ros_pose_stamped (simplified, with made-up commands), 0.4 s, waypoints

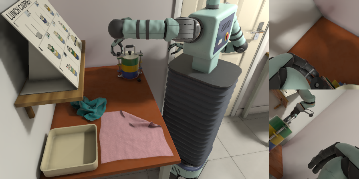R 302 -174 120, 59 41 -70, 58 39 72, 22, tips 13 22 105, 18 56 106, 4 56 105. L 491 209 188, -14 -18 -97, -57 -79 23, 30, tips 13 -18 105, 17 -61 105, 3 -61 105. Base. Camera -336 1055 753, 51 -63 -59, -77 -63 1
right_pose: {position: {x: 0.3022, y: -0.1735, z: 0.1199}, orientation: {x: 0.430, y: 0.814, z: 0.347, w: 0.179}}
right_gripper: {position: 0.0216}
right_thumb: {thumb_x: 0.0126, thumb_y: 0.0219, thumb_z: 0.1046}
right_index: {index_x: 0.0176, index_y: 0.0562, index_z: 0.1055}
right_middle: {middle_x: 0.0036, middle_y: 0.0562, middle_z: 0.1053}
left_pose: {position: {x: 0.4909, y: 0.2087, z: 0.1883}, orientation: {x: 0.945, y: -0.306, z: -0.037, w: 0.107}}
left_gripper: {position: 0.0301}
left_thumb: {thumb_x: 0.0129, thumb_y: -0.0180, thumb_z: 0.1046}
left_index: {index_x: 0.0172, index_y: -0.0606, index_z: 0.1053}
left_middle: {middle_x: 0.0029, middle_y: -0.0607, middle_z: 0.1054}
base: {forward: 0.0000, left: 0.0000, turn_left: 0.000}

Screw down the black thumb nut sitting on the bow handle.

right_pose: {position: {x: 0.3022, y: -0.1733, z: 0.1200}, orientation: {x: 0.430, y: 0.814, z: 0.347, w: 0.179}}
right_gripper: {position: 0.0215}
right_thumb: {thumb_x: 0.0125, thumb_y: 0.0221, thumb_z: 0.1046}
right_index: {index_x: 0.0168, index_y: 0.0562, index_z: 0.1049}
right_middle: {middle_x: 0.0036, middle_y: 0.0559, middle_z: 0.1048}
left_pose: {position: {x: 0.4907, y: 0.2079, z: 0.1888}, orientation: {x: 0.933, y: -0.343, z: -0.037, w: 0.105}}
left_gripper: {position: 0.0093}
left_thumb: {thumb_x: 0.0129, thumb_y: -0.0240, thumb_z: 0.1046}
left_index: {index_x: 0.0182, index_y: -0.0556, index_z: 0.1053}
left_middle: {middle_x: 0.0033, middle_y: -0.0545, middle_z: 0.1054}
